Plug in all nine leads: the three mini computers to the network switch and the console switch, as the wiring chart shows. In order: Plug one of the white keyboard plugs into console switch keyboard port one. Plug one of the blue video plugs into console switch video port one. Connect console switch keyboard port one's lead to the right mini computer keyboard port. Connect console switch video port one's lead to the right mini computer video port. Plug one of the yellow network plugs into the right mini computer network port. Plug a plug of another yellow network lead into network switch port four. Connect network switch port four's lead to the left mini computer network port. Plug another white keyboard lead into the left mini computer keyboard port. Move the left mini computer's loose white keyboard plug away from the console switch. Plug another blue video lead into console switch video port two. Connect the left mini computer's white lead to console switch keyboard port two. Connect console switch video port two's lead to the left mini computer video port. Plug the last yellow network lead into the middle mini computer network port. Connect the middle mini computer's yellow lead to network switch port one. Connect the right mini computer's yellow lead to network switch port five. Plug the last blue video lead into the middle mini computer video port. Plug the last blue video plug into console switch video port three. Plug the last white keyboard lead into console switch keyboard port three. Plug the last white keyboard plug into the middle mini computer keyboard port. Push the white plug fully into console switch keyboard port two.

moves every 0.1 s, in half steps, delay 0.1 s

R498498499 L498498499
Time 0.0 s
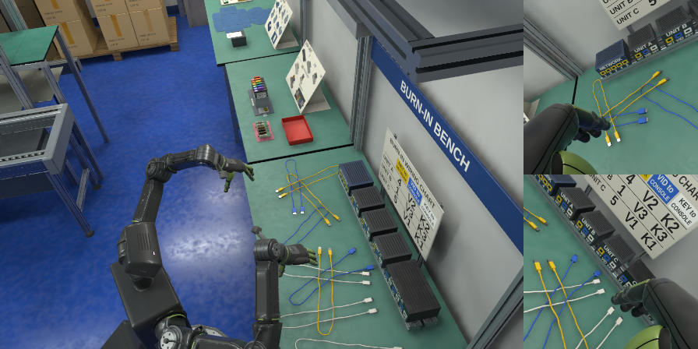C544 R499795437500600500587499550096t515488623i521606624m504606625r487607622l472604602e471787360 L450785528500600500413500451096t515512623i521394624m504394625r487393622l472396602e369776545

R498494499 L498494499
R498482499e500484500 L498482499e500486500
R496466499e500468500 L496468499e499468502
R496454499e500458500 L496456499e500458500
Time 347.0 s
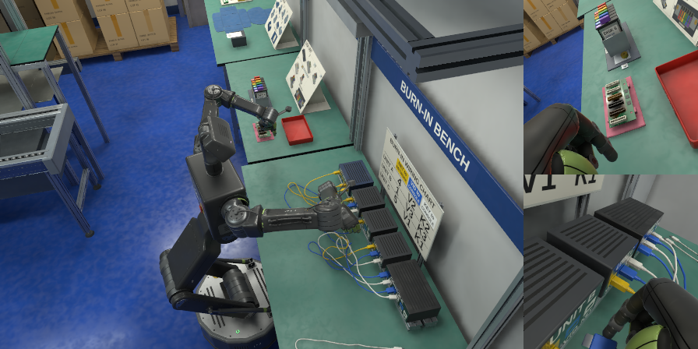C544 R569852516535594507537494407008t512530624i515561626m507545565r490542558l478541553e531775471 L486830661516598506537500407009t515470624i515436625m506457574r490459566l479461560e417768660

Rl501500501
hold
hold
R500498498502504500500
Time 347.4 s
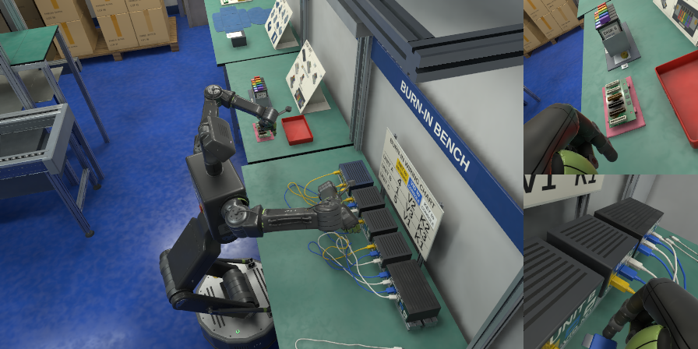C544 R569852516535594507537494407008t512530624i515561626m507545566r490541559l479541554e531775471 L486830661516598506537500407009t515470624i515436625m506457574r490459566l479461560e417768660

R500498498502508500500
R502498498504512501500
R506498499504516499500
R508496500504518499500
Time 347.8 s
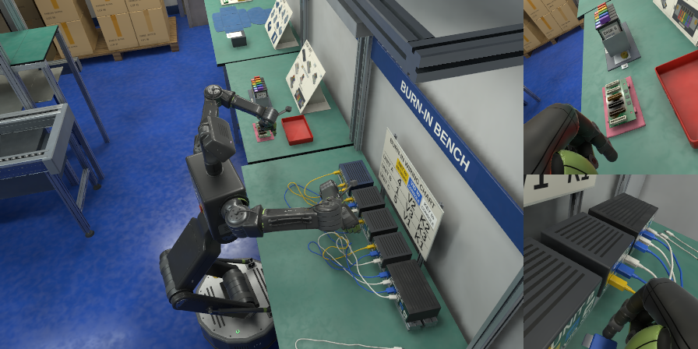C544 R570852516535593507528496404008t512530624i515561626m507545566r490541559l479541554e531776472 L486830661516598506537500407009t515470624i515436625m506457574r490459566l479461560e417768660

R506496501504518499500
R506498501504514499500
R506498499504510499500
R508498500
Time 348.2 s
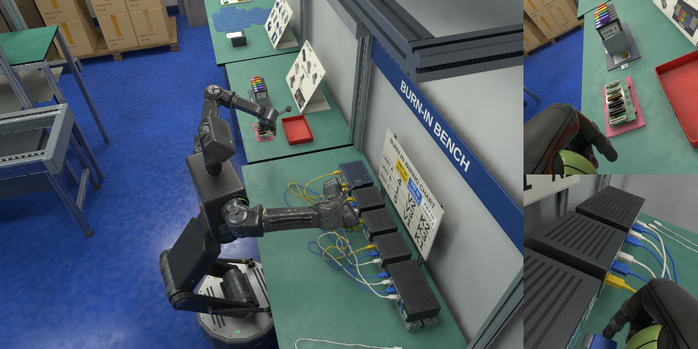C544 R572852517536593506519499402008t512530624i515561626m507545566r490541559l479541554e531776474 L486830661516598506537500407009t515470624i515436625m506457574r490459566l479461560e417768660

R508498500
R508498500
R506498499
R504498499
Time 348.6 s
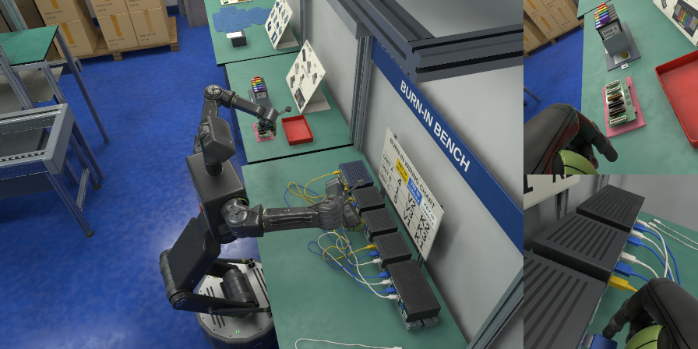C544 R574852517536593506517499401008t512530624i515561626m507545566r490541559l479541554e532777474 L486830661516598506537500407009t515470624i515436625m506457574r490459566l479461560e417768660

hold
R502498498
Rt501507498i501494498
Rt501509498i501493498m500500499r499501499l500500499
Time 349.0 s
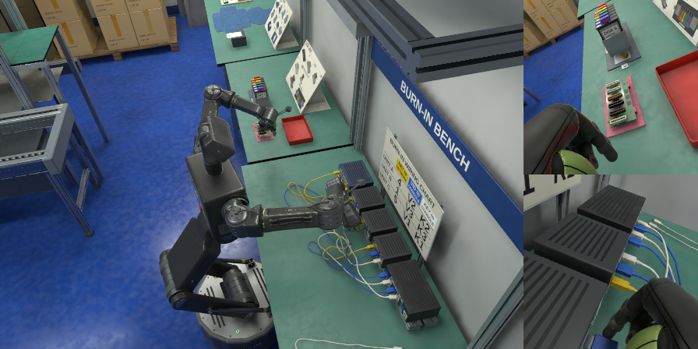C544 R574852517536593506517499401008t511530624i515561626m507545566r490541559l479541554e532777475 L486830661516598506537500407009t515470624i515436625m506457574r490459566l479461560e417768660

Rt501510498i502492498m500500498r499501498l500500498
Rt501514496i503487496
Rt502524491i504476490
R502498498500502500500t505532485i506467483
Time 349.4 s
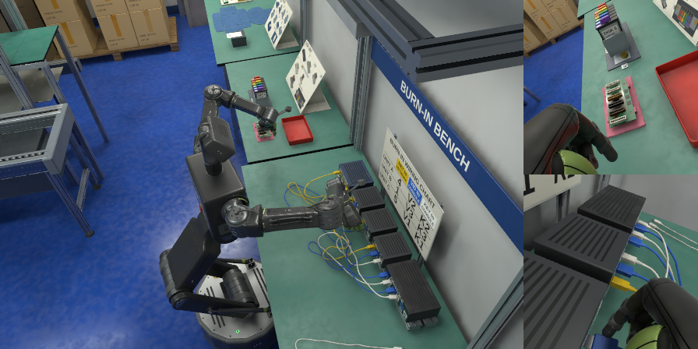C544 R574852517536593506517499401006t509532623i517561626m507545564r490542557l479541552e532777475 L486830661516598506537500407009t515470624i515436625m506457574r490459566l479461560e417768660

R504498501500504500500r500501499
R504498501500504498500t510524491i501475489m500501499l500501499
R504498501500504498500t513515497i501483494m500501498r500501498
R506498501500506498500t515513498i501487496l500501499
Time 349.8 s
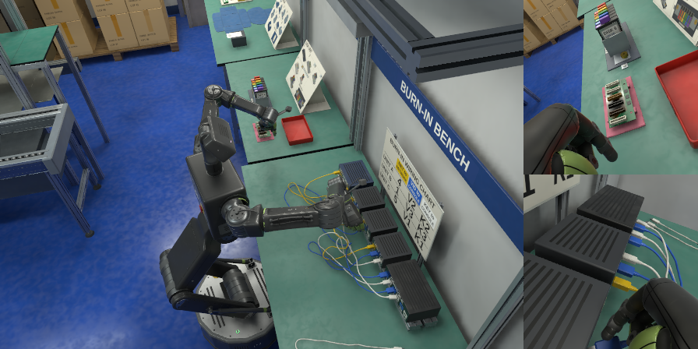C544 R575852518537593505514499401002t500535621i516558625m507545563r490543556l478542551e532777476 L486830661516598506537500407009t515470624i515436625m506457574r490459566l479461560e417768660

R508498502500506498500t516515496i503485494
R510500500501506496500t516520494i503481492
R512500501501506496500t517523492i504478490
R514500501501506496500t517526491i504475489
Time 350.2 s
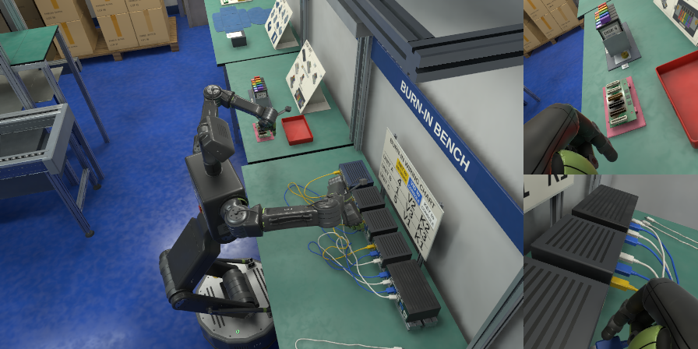C544 R576852518538592503510499401003t500534621i516559625m507546562r490543556l478542551e532778477 L485830661516598506537500407009t515470624i515436625m506457574r490459566l479461560e417768660

R512502503501506496500t519529489i505472487
R512502503501506496500t521531487i506470484
Rt521529488i505469484
R512502503502502498500t522527489i505468483
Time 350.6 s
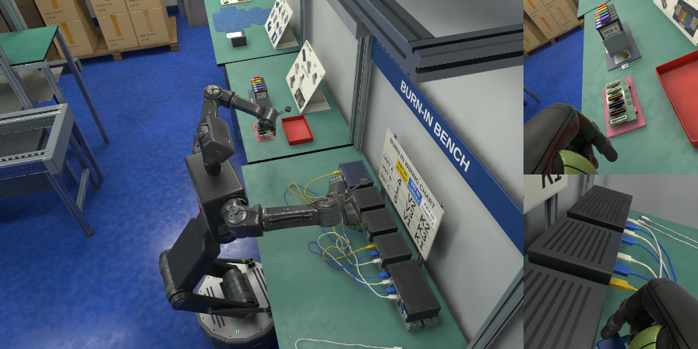C544 R576851518539592501506499400000t499539619i517559626m507546562r490543556l478542551e532779479 L485830661516598506537500407009t515470624i515436625m506457574r490459566l479461560e418768660

Rt524526489
hold
hold
Rt526527488
